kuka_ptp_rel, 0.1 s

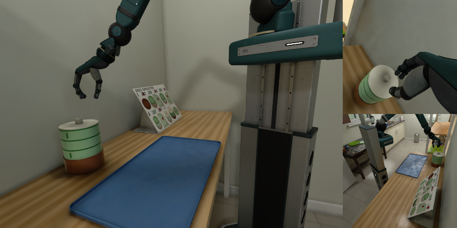R joints 42 46 101 -8 0, 534 -405 276, 6 -5 -100, 74 -67 7, 31, tips 15 24 124, 24 70 125, 7 70 125. Torso joints 876. Base. Camera 718 252 327, -64 -74 -22, -75 66 -5

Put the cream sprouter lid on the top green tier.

PTP_REL {A1 0.04, A2 -1.68, A3 2.94, A4 -1.27, A5 -0.03}
GRIP(31.5)
